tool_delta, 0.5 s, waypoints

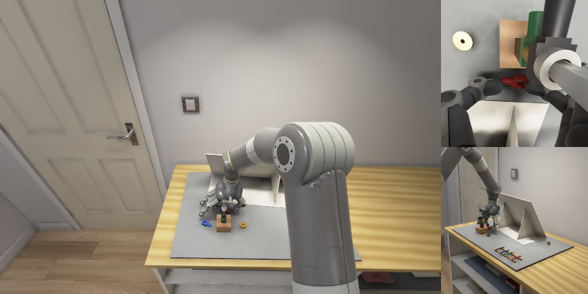R 21 730 514, -11 99 -6, -99 -11 1, 33, tips 0 -30 158, 30 104 171, 0 27 160, -30 106 171. Base. Camera 1575, 0 59 81, 100 0 0

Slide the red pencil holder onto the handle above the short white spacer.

R502501486500500502485t500503499i500496503m500495498r500496502 B500500500
